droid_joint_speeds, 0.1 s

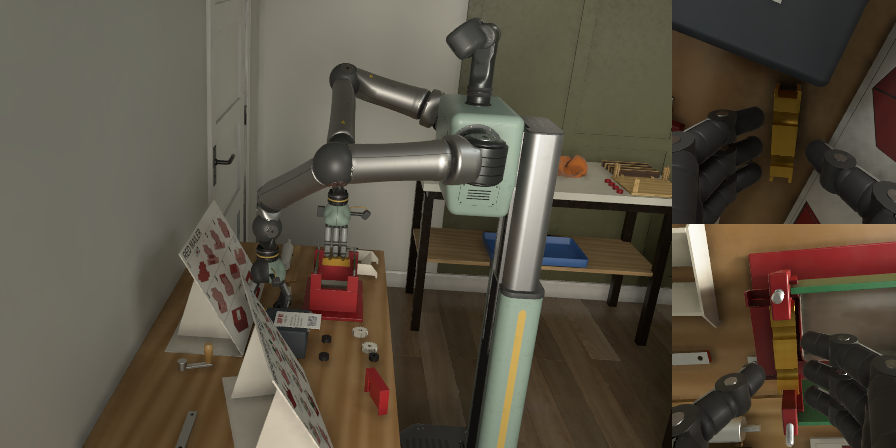R joints 107 17 -123 120 -60 2 98, 403 -87 127, -1 -5 -100, 0 100 -5, 27, tips 0 -23 145, 23 21 146, 0 22 147, -23 21 147. L joints 92 20 -124 79 -58 10 -12, 570 152 41, -4 -1 -100, 96 28 -4, 30, tips 0 25 145, 23 -22 146, 0 -23 146, -23 -23 146. Torso joints 811. Base. Camera 385 1793 909, 1 -94 -35, -100 -3 6

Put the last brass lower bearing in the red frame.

[0.00, 0.00, 0.00, 0.00, 0.00, 0.00, 0.00, 0.79, 0.000, 0.000, 0.000, 0.000, 0.000, 0.000, 0.000, 0.000, 0.000, 0.000, 0.000, 0.000, -0.04, -0.02, -0.01, -0.04, 0.03, -0.01, -0.02, 0.76, 0.000, 0.000, 0.000, 0.000, 0.000, 0.000, 0.000, 0.000, 0.000, 0.000, 0.000, 0.000, 0.000, 0.000, 0.000, 0.00]
